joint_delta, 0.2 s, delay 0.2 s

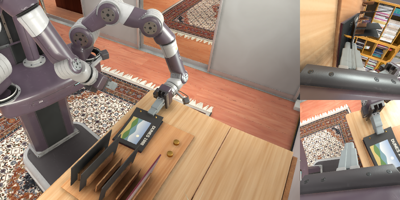R joints -32 11 17 125 91 37 39, 303 124 164, -2 71 -71, 100 2 0, 0. L joints 37 49 44 66 -120 -86 -70, 421 218 35, 15 -96 -25, 7 -24 97, 2. Torso joints 493. Base. Camera 922 -336 741, -52 56 -65, 73 69 1

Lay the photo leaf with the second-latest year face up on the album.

R500500500500500500500501 L496491502506497516506498 B500500500
